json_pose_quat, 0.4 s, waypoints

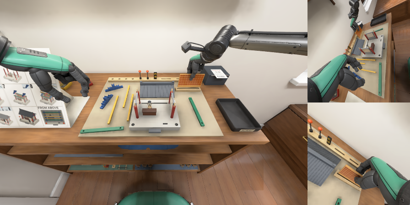R 650 -190 97, -1 1 -100, 100 1 -1, 1, tips 15 39 124, 23 55 125, 6 55 125, -10 41 57, -22 41 52. L 415 230 188, 1 0 -100, -65 76 -1, 30, tips 15 -25 125, 24 -69 126, 6 -69 125, -10 -40 66, -21 -39 60. Base. Head 0 33. Camera 196 0 391, 68 0 -73, 0 -100 0
{"right": {"position": [0.650, -0.190, 0.097], "rotation": [0.007, -0.702, -0.712, -0.003], "gripper": 0.001, "thumb": [0.015, 0.039, 0.124], "index": [0.023, 0.055, 0.125], "middle": [0.006, 0.055, 0.125], "ring": [-0.010, 0.041, 0.057], "little": [-0.022, 0.041, 0.052]}, "left": {"position": [0.415, 0.230, 0.188], "rotation": [0.003, -0.347, 0.938, -0.003], "gripper": 0.030, "thumb": [0.015, -0.025, 0.125], "index": [0.024, -0.069, 0.126], "middle": [0.006, -0.069, 0.125], "ring": [-0.010, -0.040, 0.066], "little": [-0.021, -0.039, 0.060]}, "base": [0.000, 0.000, 0.000], "head": [0.000, 0.570]}

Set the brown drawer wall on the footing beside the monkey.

{"right": {"position": [0.630, -0.151, 0.163], "rotation": [0.008, -0.702, -0.712, -0.002], "gripper": 0.000, "thumb": [0.016, 0.053, 0.119], "index": [0.022, 0.048, 0.122], "middle": [0.006, 0.048, 0.121], "ring": [-0.011, 0.043, 0.055], "little": [-0.021, 0.042, 0.051]}, "left": {"position": [0.415, 0.230, 0.189], "rotation": [0.004, -0.347, 0.938, 0.001], "middle": [0.006, -0.069, 0.126]}, "base": [0.000, 0.001, 0.000], "head": [-0.013, 0.558]}
